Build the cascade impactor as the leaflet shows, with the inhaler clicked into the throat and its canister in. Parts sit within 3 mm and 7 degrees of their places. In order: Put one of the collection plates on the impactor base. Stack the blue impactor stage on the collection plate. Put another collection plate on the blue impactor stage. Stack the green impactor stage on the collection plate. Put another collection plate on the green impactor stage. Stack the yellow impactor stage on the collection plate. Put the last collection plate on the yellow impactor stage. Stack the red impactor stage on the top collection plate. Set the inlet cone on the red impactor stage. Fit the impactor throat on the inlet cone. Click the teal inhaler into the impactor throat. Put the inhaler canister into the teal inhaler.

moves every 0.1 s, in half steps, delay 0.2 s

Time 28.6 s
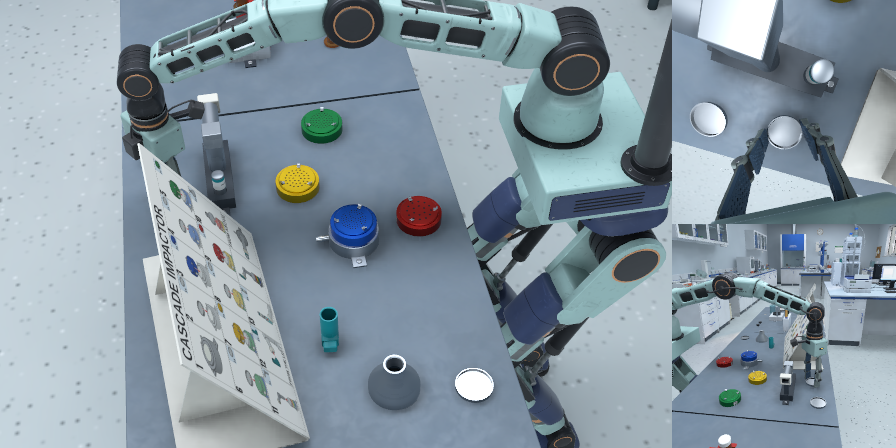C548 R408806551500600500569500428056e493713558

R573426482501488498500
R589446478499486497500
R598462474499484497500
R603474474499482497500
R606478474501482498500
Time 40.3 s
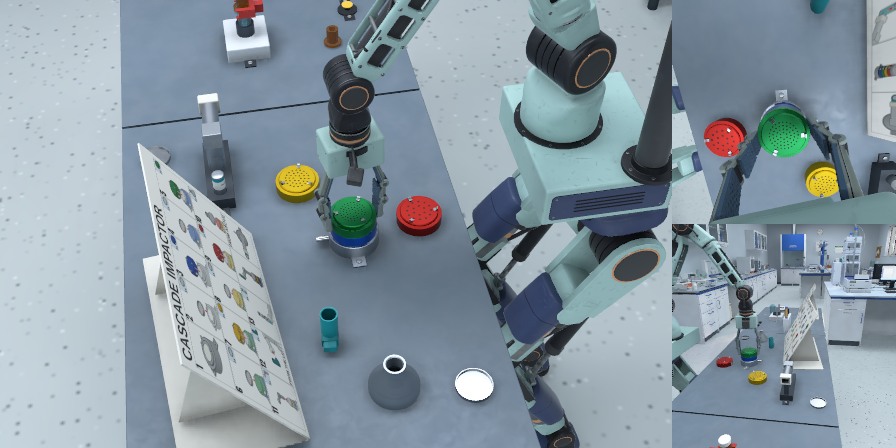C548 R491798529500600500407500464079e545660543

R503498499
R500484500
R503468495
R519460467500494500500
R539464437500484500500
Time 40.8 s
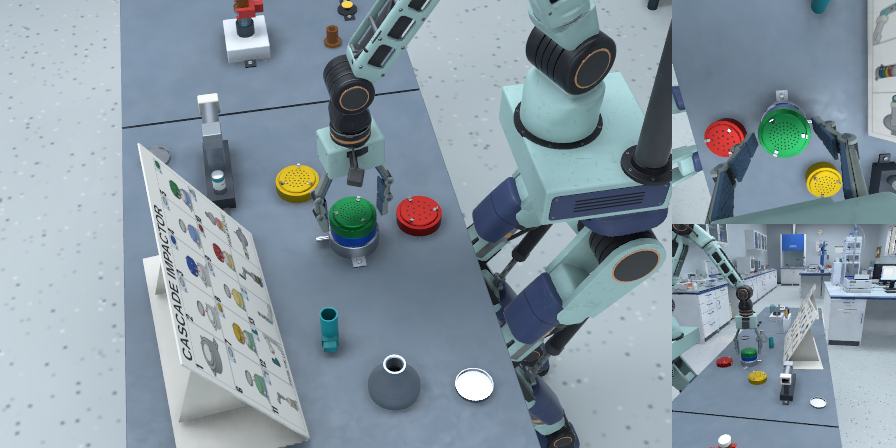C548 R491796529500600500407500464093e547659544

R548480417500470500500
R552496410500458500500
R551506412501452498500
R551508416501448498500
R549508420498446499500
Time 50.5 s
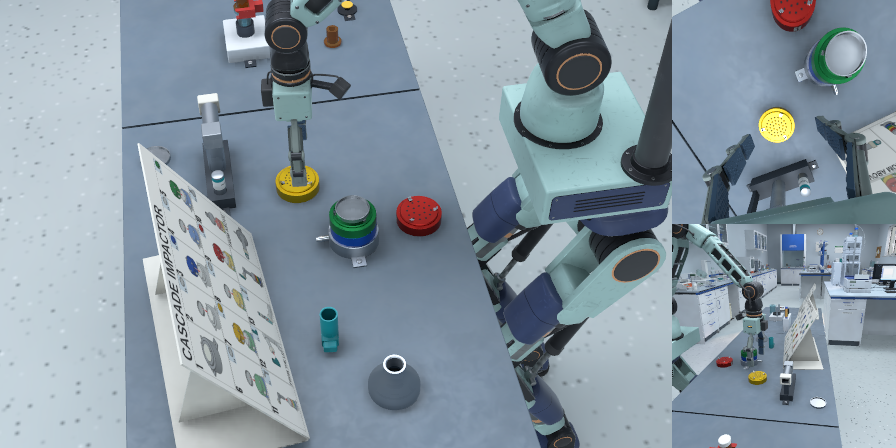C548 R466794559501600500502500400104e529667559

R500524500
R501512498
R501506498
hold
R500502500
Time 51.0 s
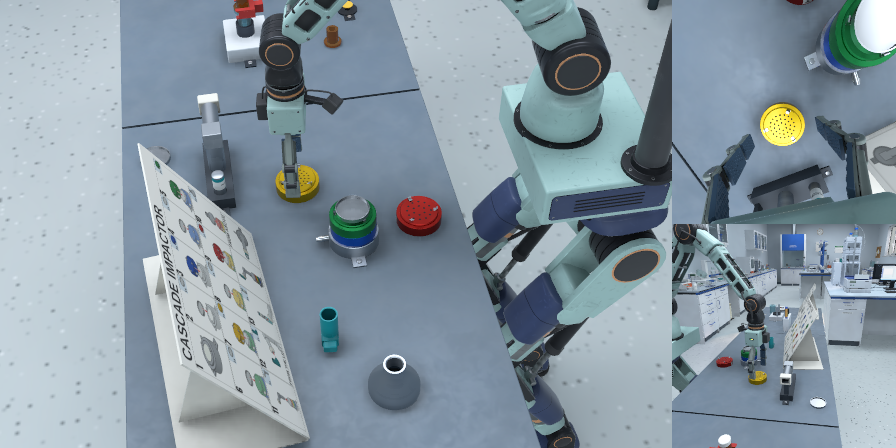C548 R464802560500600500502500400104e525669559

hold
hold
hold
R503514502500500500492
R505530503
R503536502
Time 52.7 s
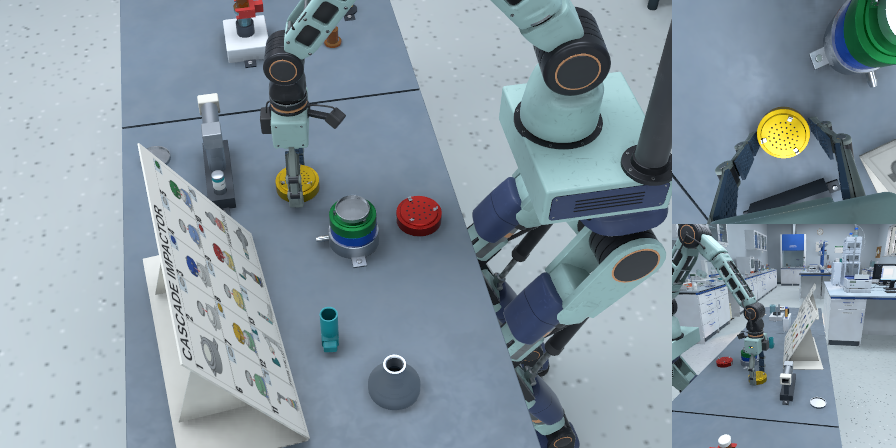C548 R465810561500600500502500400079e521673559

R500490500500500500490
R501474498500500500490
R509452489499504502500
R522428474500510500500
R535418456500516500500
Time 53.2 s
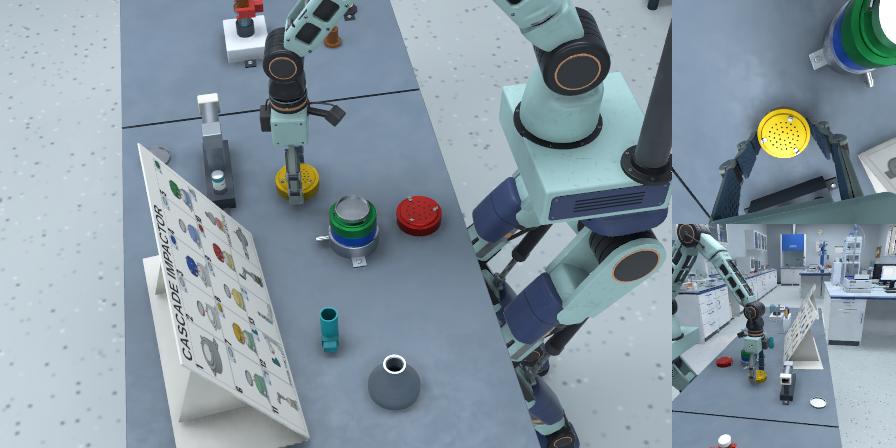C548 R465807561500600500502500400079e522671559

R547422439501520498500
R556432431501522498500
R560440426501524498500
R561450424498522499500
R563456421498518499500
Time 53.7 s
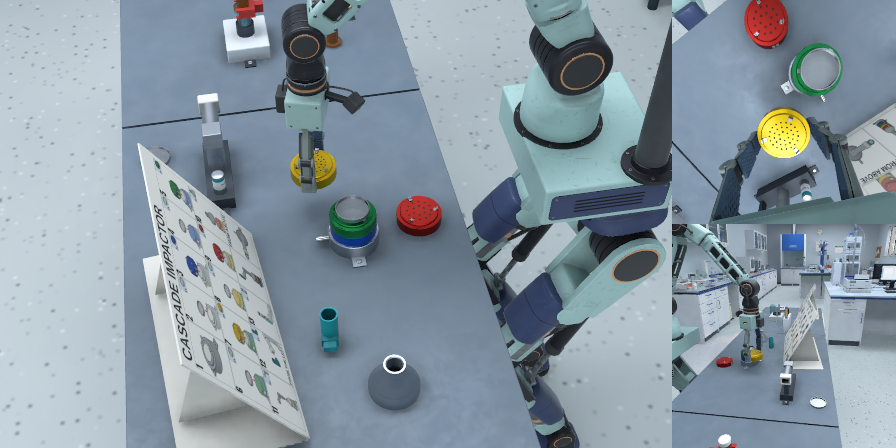C548 R475788548499600500486500401079e541660554

R555480433499512497500
R536518454
R519540476498502499500
R505534491
R501518498
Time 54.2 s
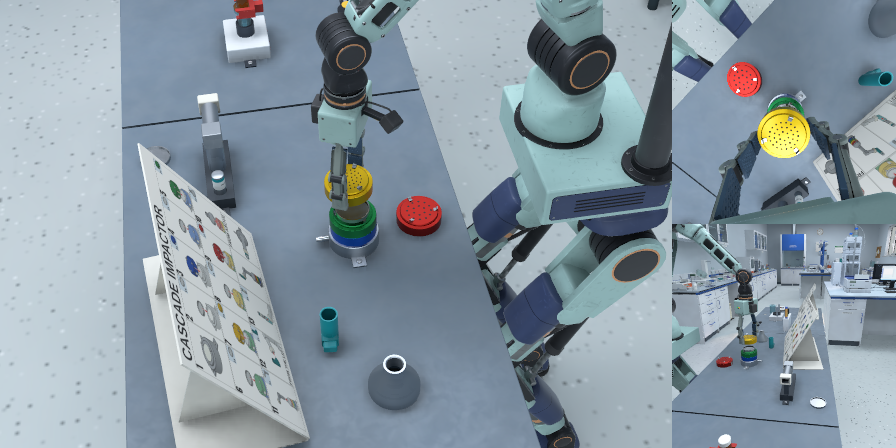C548 R490781530500600500473500404079e553656551

R500508500
hold
R500500500
R500500500
hold
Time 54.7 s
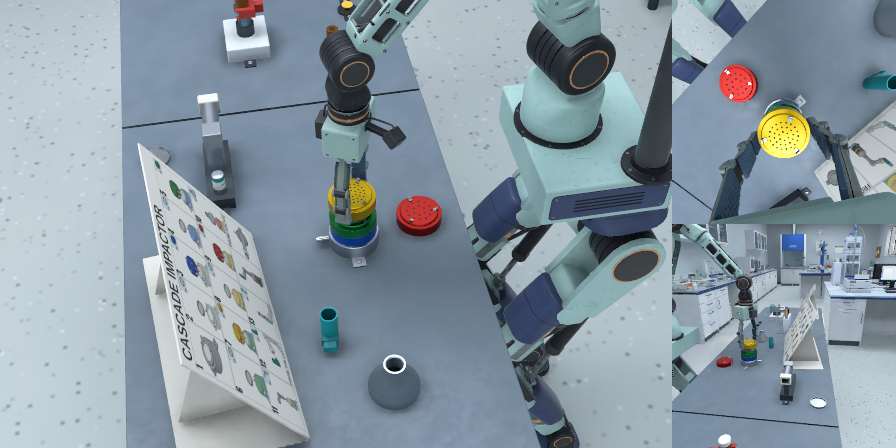C548 R490787528500600500472500404079e551657550

hold
R502510501
R502520501
R500522500
R500520500
R500518500
R500516500
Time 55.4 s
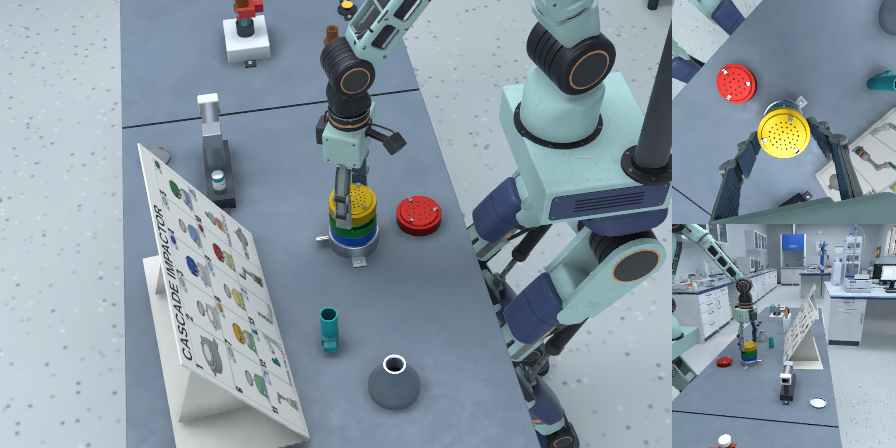C548 R491790529500600500472500404079e549658549

hold
hold
R500504500500500500514
hold
hold
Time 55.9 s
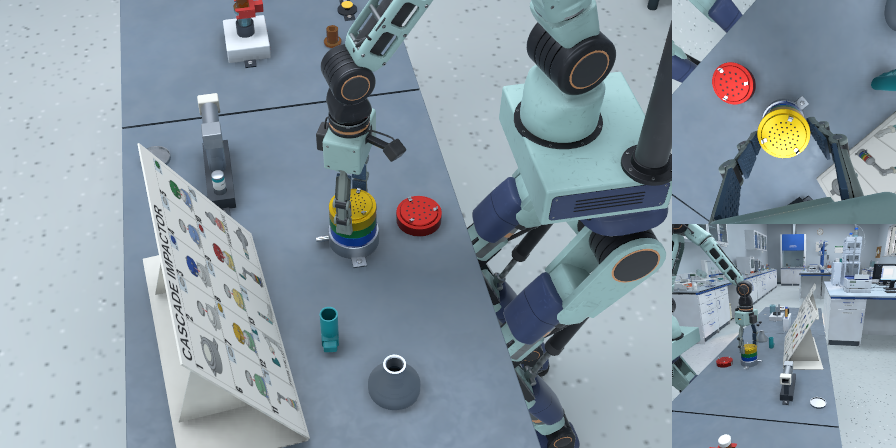C548 R491793529500600500472500404079e547658548

R500500500
R500496500
R500484500
R496468502
R473454514
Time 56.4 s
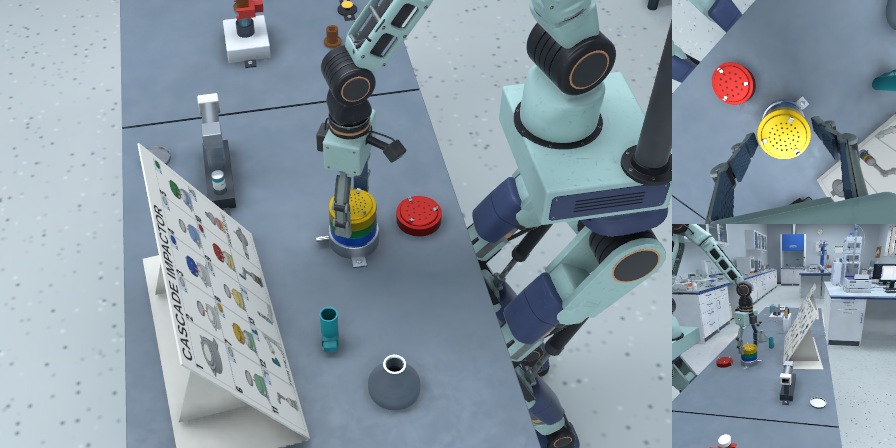C548 R491793529500600500472500404093e547658548

R446450529502500501500
R426460540502502501500
R413470546501502503500
R408480550502504504500
R408484550501506505500
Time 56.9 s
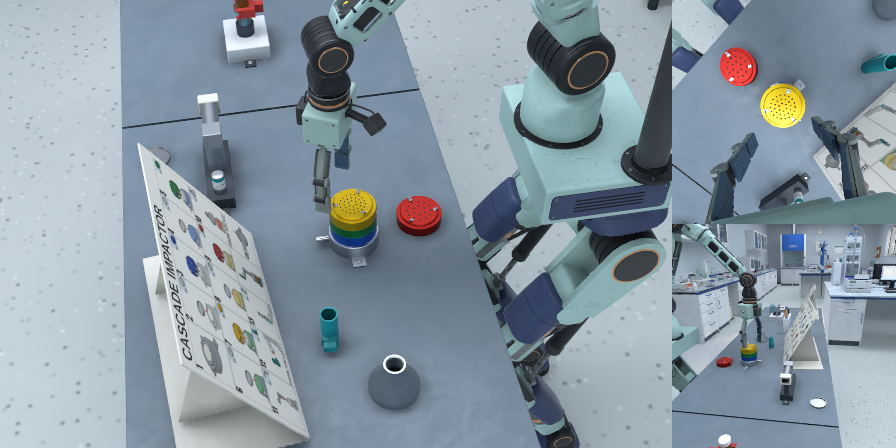C548 R481782534499600500472500404093e548658551

R407486548501504505500
R407486548502504508500
R406486549504506509500
R408484550502506508500
R406484549502506508500
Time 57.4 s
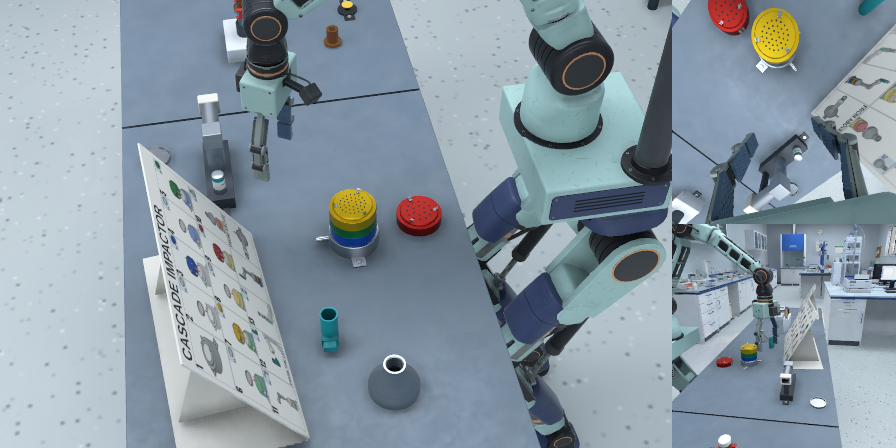C548 R455777548495600501468500405093e535664552

R409486549502506508500
R409490549502504508500
R405492551504504509500
R406500549505506507500
R407510548503506506500
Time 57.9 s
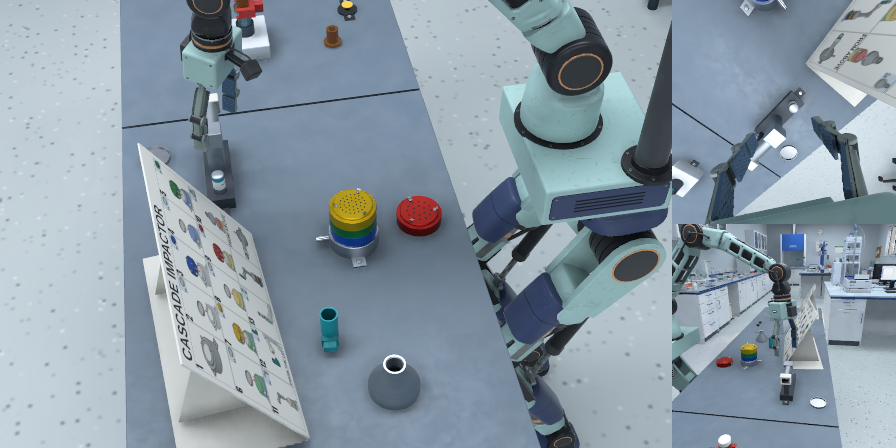C548 R430773561489599504463500407093e520674555

R410526547502504508500
R416540544502504508500
R425558537502504508500
R437578533503504506500
R455590522501502505500
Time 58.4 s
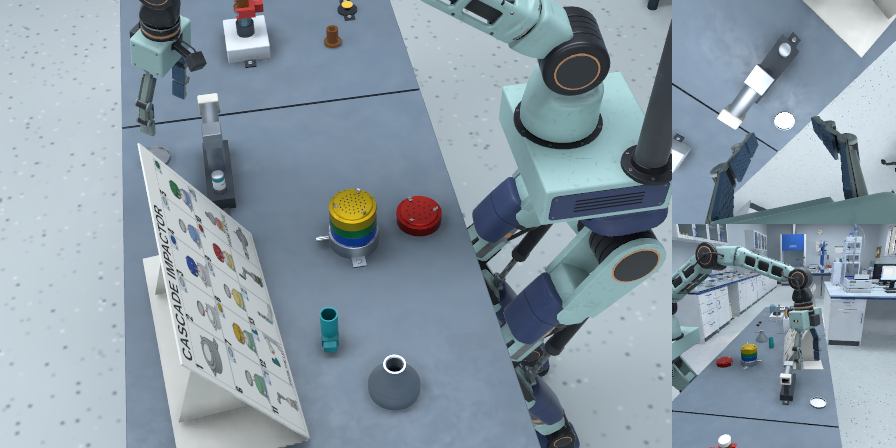C548 R406777575485599507459500409093e503693560

R471594513
R485582505
R496562500
R501536498501500503500
R501520498
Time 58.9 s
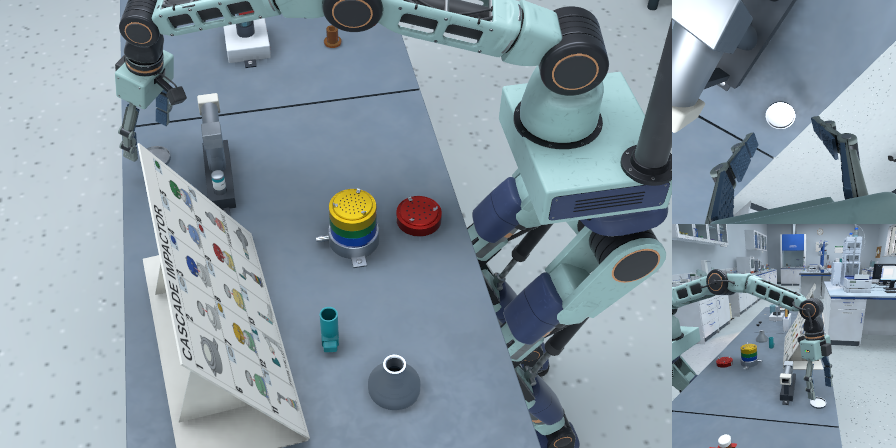C548 R395800581483598509457500410093e493714564

R498508499
R500504500
R500502500
hold
hold
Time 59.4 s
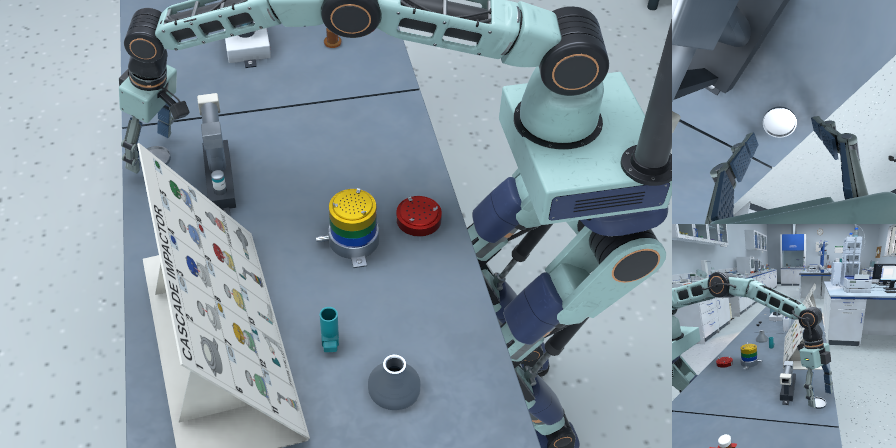C548 R395806581481598509457500410093e492716564

R503506502500500500481
R507510504
R504514505
R502512501
R500510500
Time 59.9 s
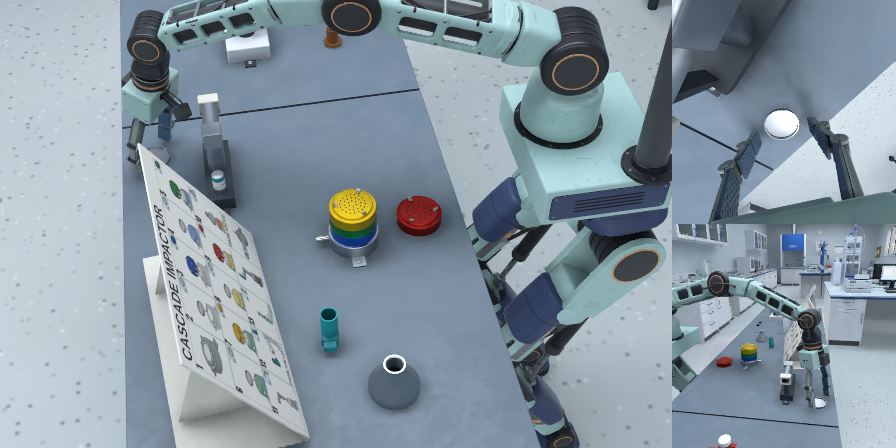C548 R396807581481598509457500410075e493715564

hold
hold
hold
R500498500500500500460
R500498500500500500460
R500500500500500500460
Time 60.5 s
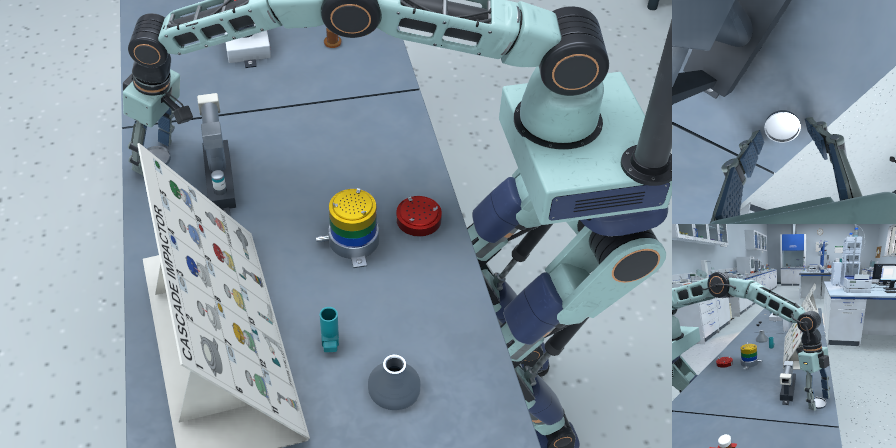C548 R396809581481598509457500410074e492716564

R500500500500500500460
R500500500500500500490
R500502500500500500490
R500492500500500500490
R500476500
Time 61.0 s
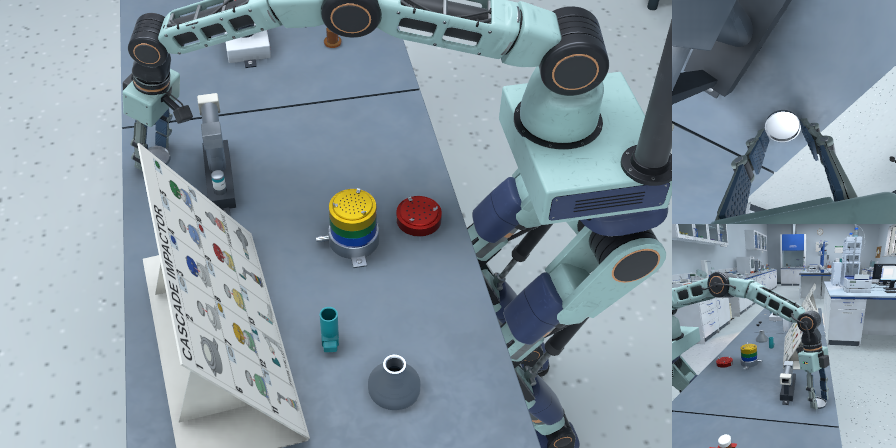C548 R396809581481598509457500410056e492716564

R504448498
R513418494500498500500
R523402488500494500500
R537400480500490500500
R551408472501488498500
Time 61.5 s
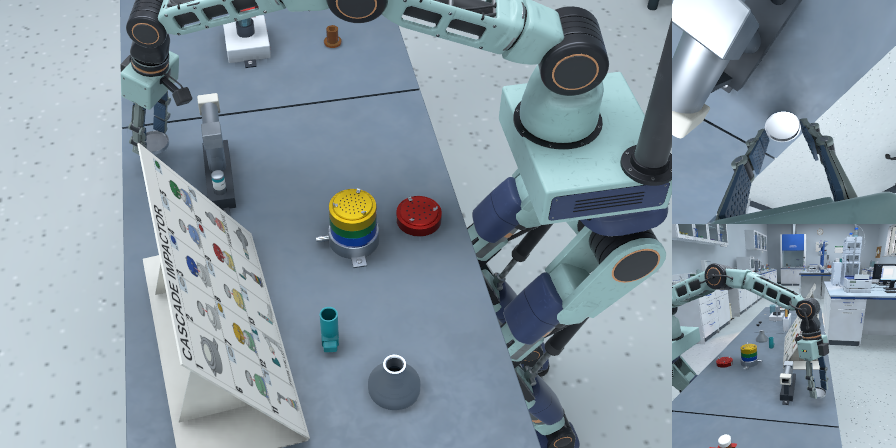C548 R398795580481598509458500409056e495708563

R565418464499486497500
R575432458499484497500
R585446454499482497500
R588458452499482497500
R593466448499480497500
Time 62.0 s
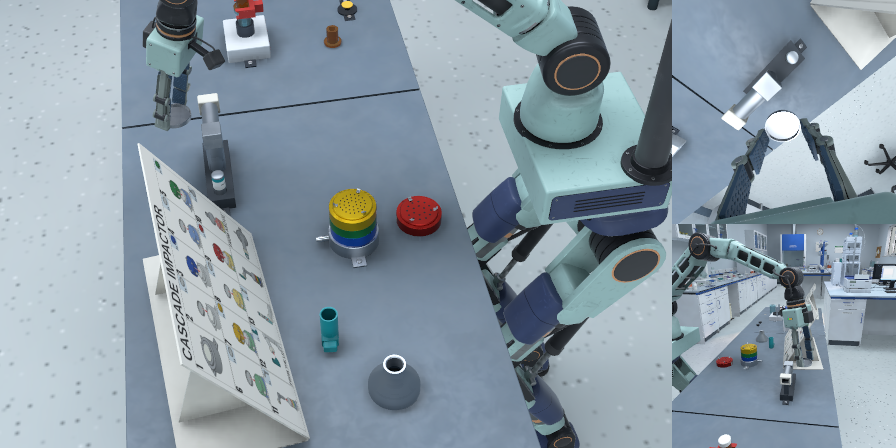C548 R414773571479598506470500404056e510683560

R596474447501480498500
R594480446501482498500
R594484446499482497500
R596484447499482497500
R599486446499482497500
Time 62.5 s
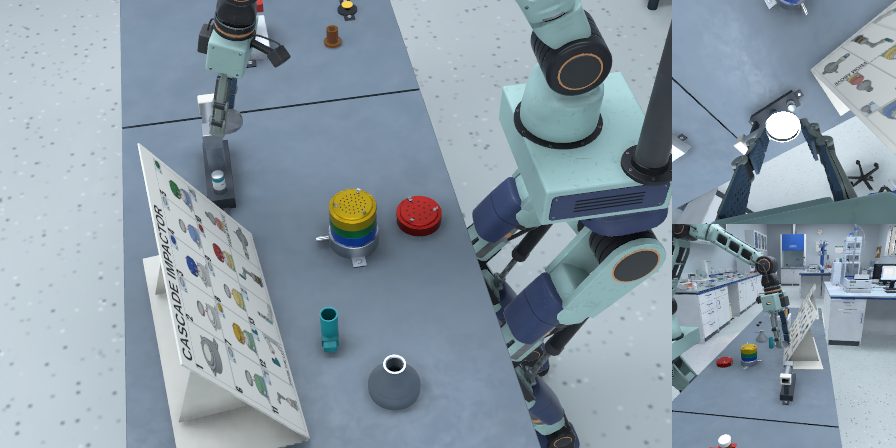C548 R439766557478597503488500401056e533664557

R597486445499482497500
R597486445499480497500
R596484447499482497500
R595492449499484497500
R594502446501486498500
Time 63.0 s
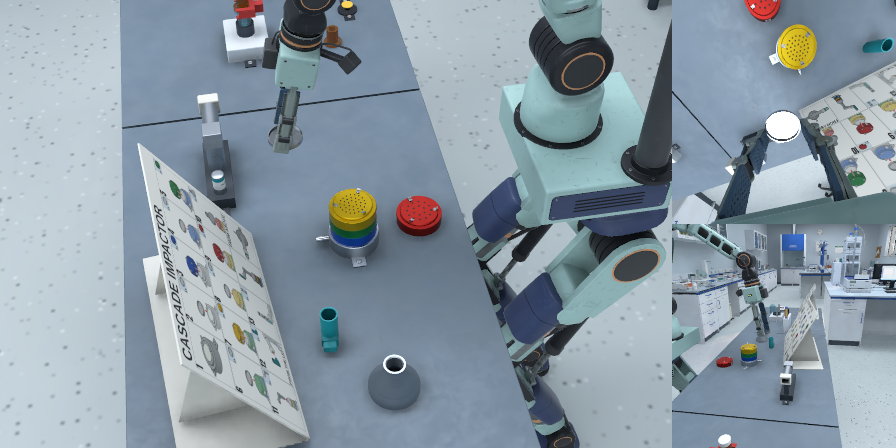C548 R466762542478598499506500400056e556654557

R587526451501490498500
R572556461499494497500
R548576473
R522578485499498497500
R507562495
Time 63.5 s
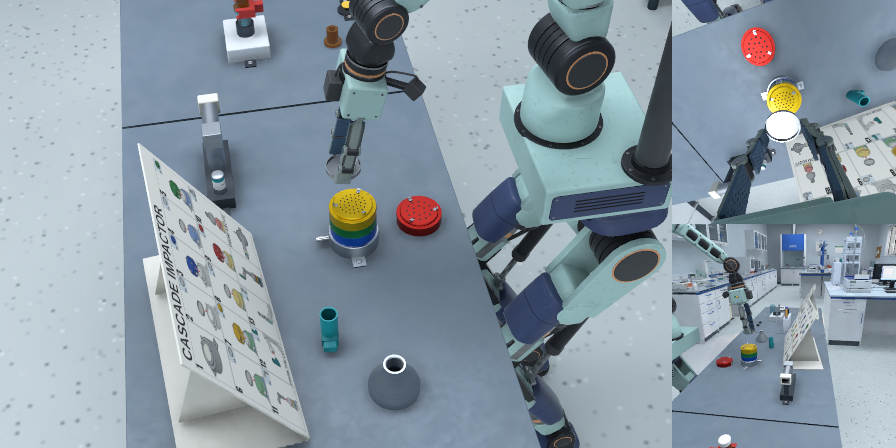C548 R488769530479598497515500401056e571652559

R503538499
R502518501
R500506500
R500502500
R500502500
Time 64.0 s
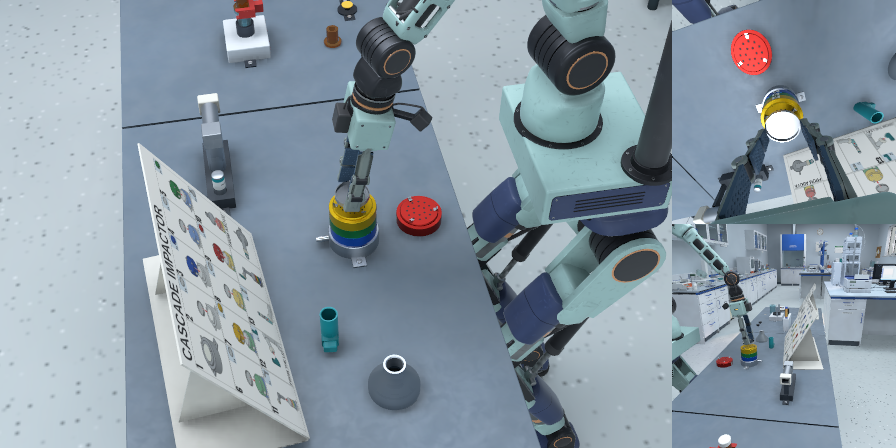C548 R490781528480598497516500401056e563653556

hold
hold
hold
R500508500
R500516500
R500520500
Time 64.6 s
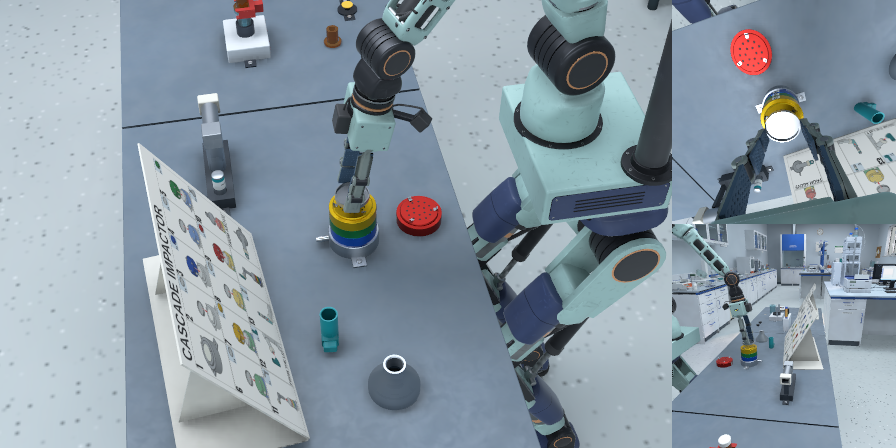C548 R490782528480598497516500401056e563653556

R502516501
R502508501
hold
hold
R500504500500500500540
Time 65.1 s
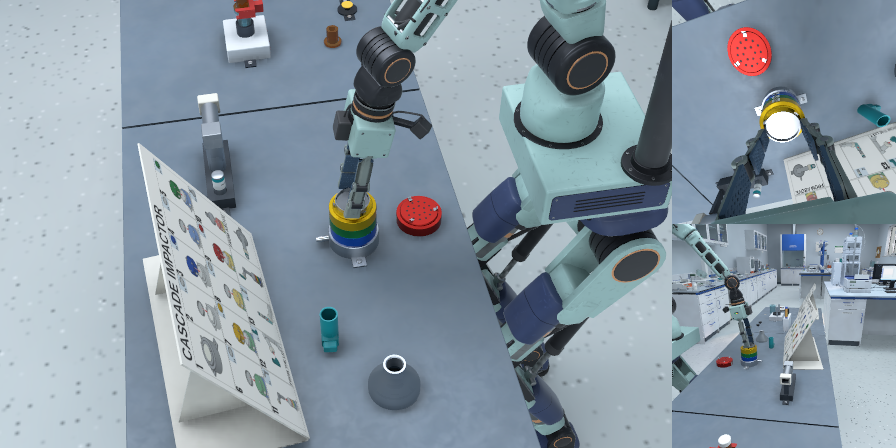C548 R490785529479598497516500401056e560654555

R500504500500500500540
R500504500500500500540
R500500500500500500539
hold
hold
hold
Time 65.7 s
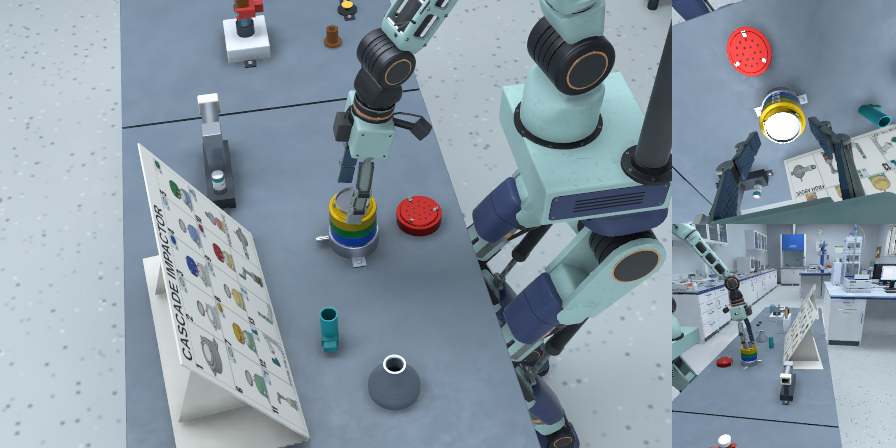C548 R490786529479598497516500401098e560654555

hold
R502492501
R505480503
R522478510500504496500
R547490518501512487500
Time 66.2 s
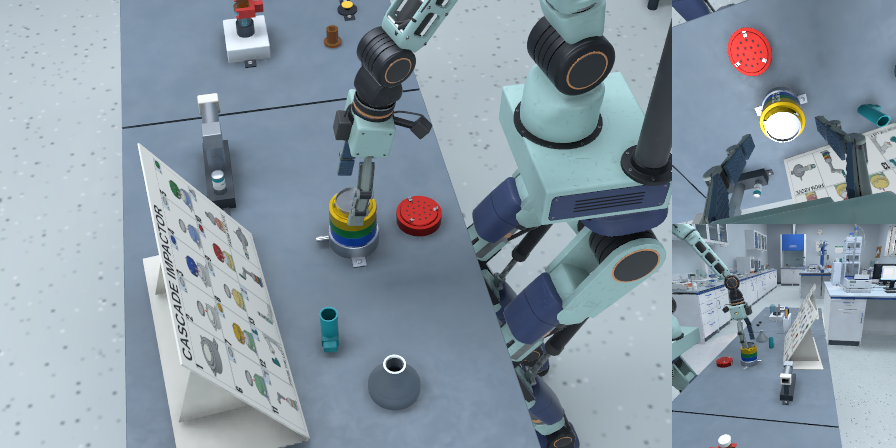C548 R491784529480598497516500401104e562653555

R562506525503520479500
R565518527502522476500
R562526525502524473500
R560532524500524472500
R559540523499522474500
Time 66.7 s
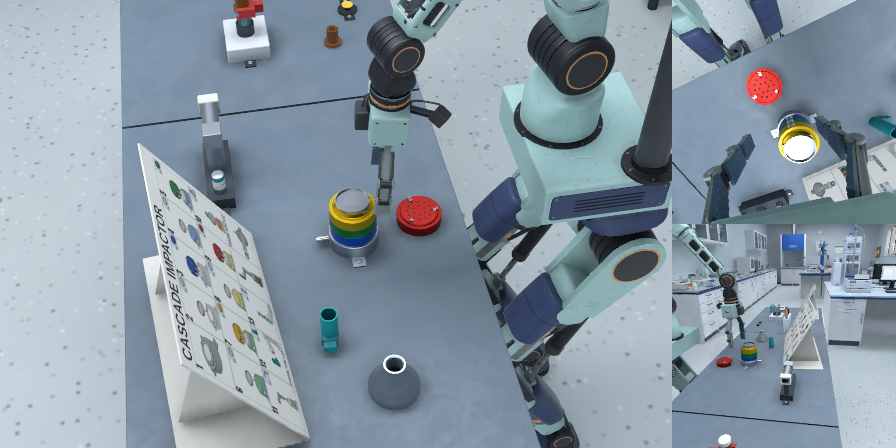C548 R504785534495600500501500400104e565652557

R559550525499518478500
R547554518497512485500
R524548510
R507536504501502498500
R500522500
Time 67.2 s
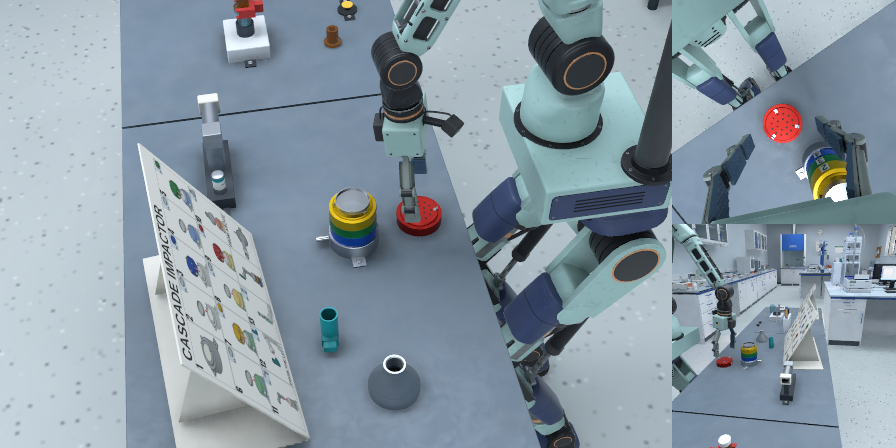C548 R518797539514599498485500401104e556654556

R499512497
hold
R500502500
hold
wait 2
R502516501500500500492
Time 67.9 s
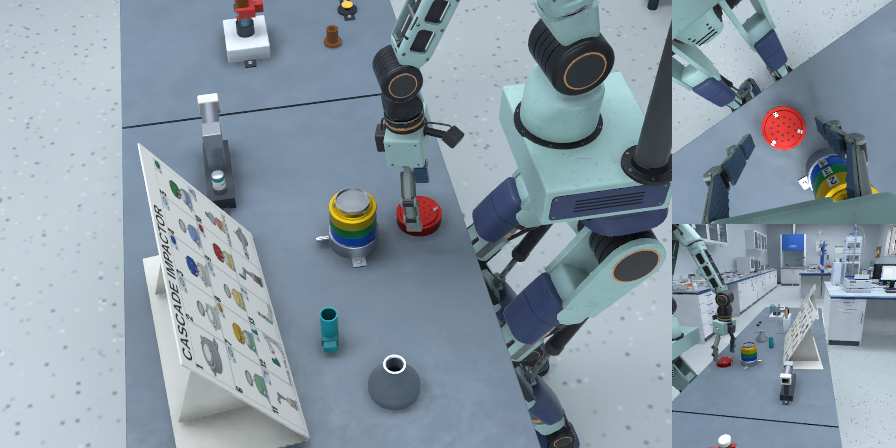C548 R519802540514599498484500401104e550656554

R502532501
R502536501
R502528501
R502516501
R500506500
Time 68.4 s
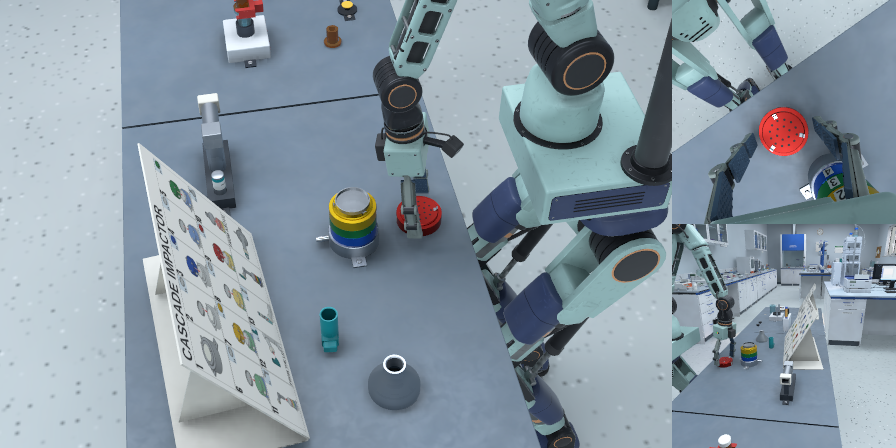C548 R519809540514599498484501401096e543659552

hold
hold
R500500500500500500460
R500500500500500500460
R500500500500500500460
R500500500500500500460
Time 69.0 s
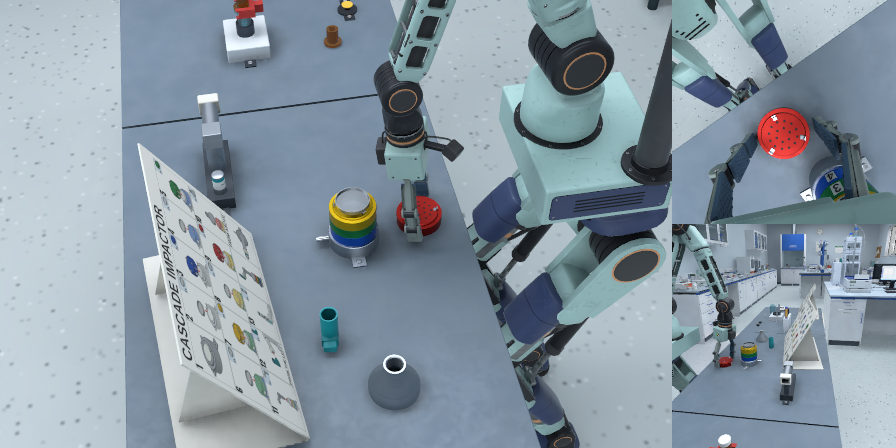C548 R519809540514599498484500401094e543660551

R500500500500500500490
R500500500498500499490
R500496500498500499490
R500484500500498500500
R500468500500490500500
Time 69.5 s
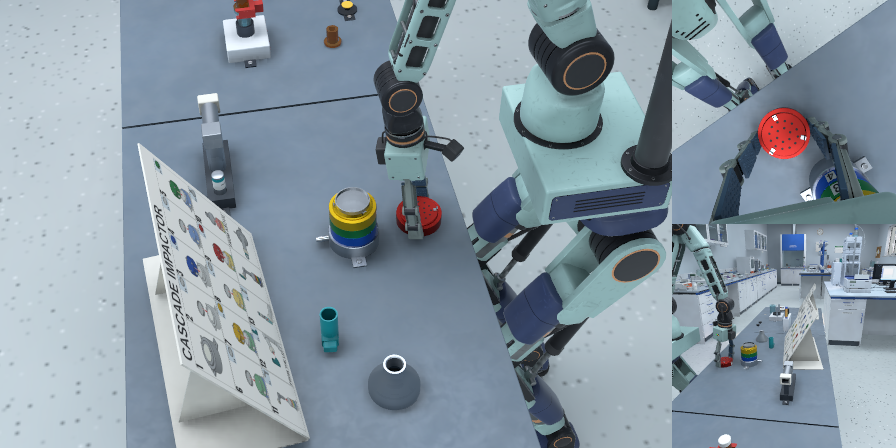C548 R519809540514599498484500401078e543660552

R497450501500462500500
R494438499500436500500
R492442498500420500500
R492456498500414500500
R490464497501412498500
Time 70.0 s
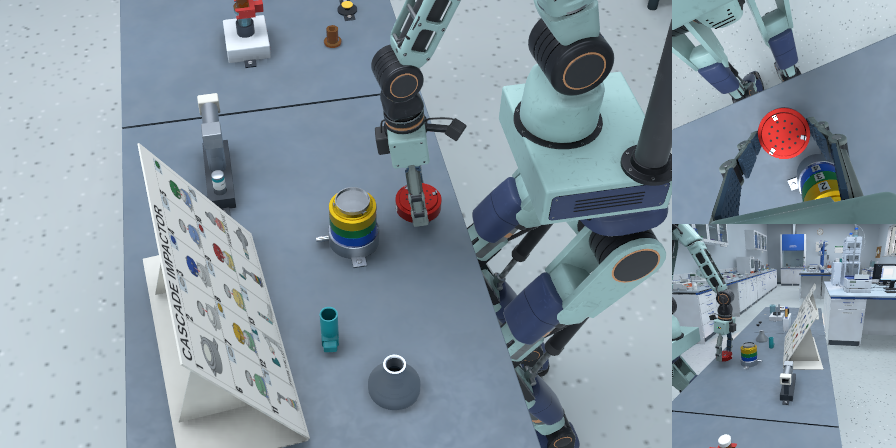C548 R519799540514599501512500401078e553656554

R489464496500412500500
R487464495500414500500
R487466495500414500500
R483468493500412500500
R481470493500414500500
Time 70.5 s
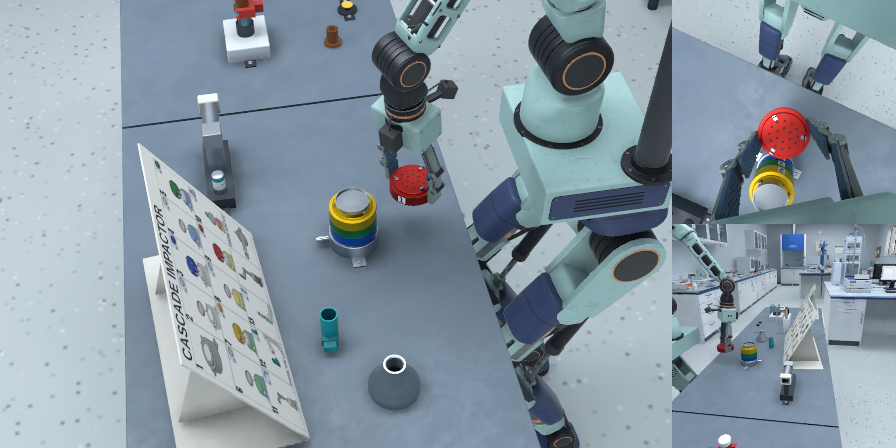C548 R516788539508599511581500441078e562653556

R477472491501414498500
R476472490501414498500
R476474490500412500500
R474476489499412502500
R470480487500414500500
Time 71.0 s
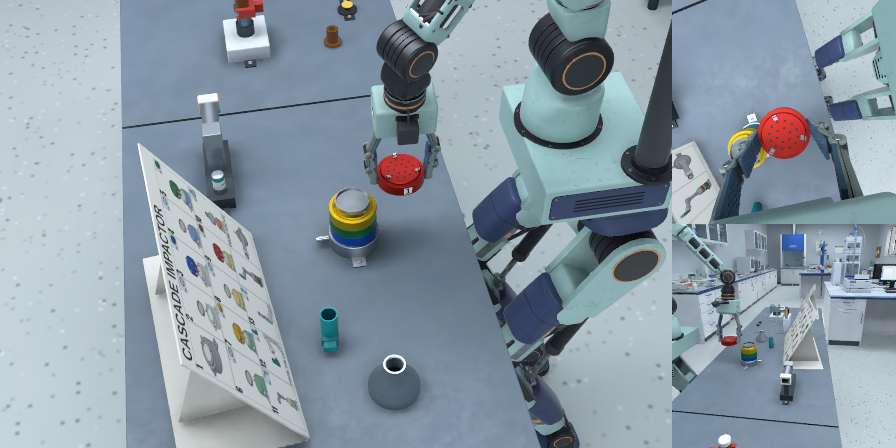C548 R511780537498599514598499520078e569652558

R469482486500412500500
R467484485500412500500
R463484483500412500500
R450486478500416500500
R441492475500424500500
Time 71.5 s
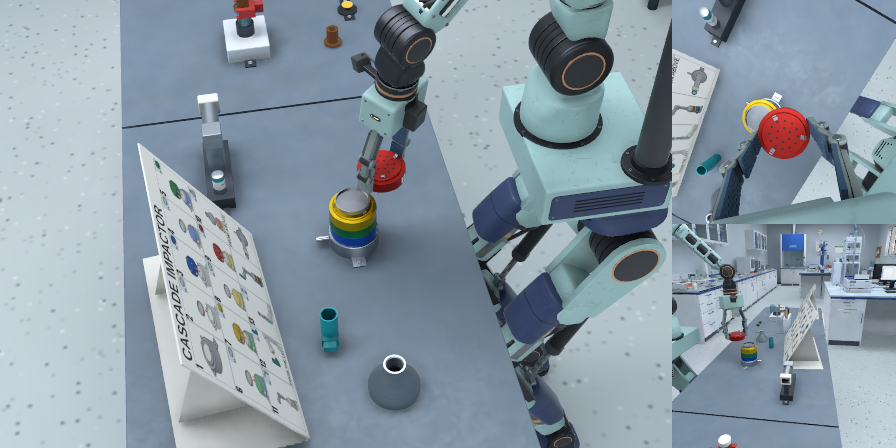C548 R503775533488599507552500586078e572652559

R454518480499454502500
R478542490499484502500
R492540498
R500524500
R502510501
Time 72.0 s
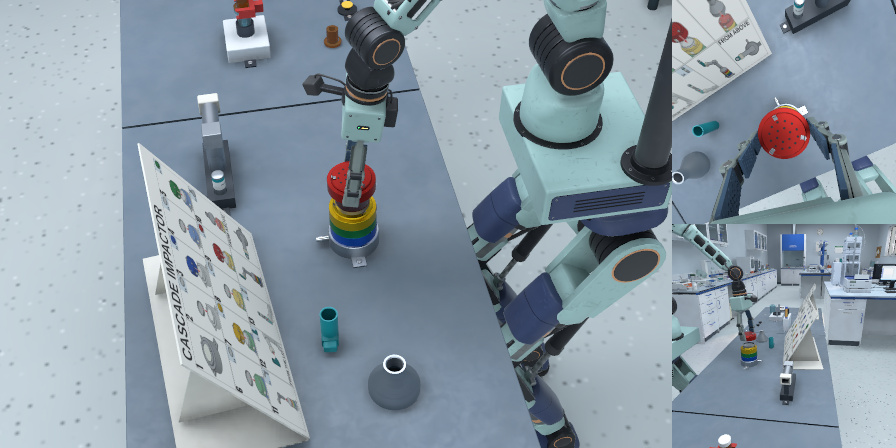C548 R491778529487599500501500600078e562653557

R502504501
hold
R500502500
hold
hold
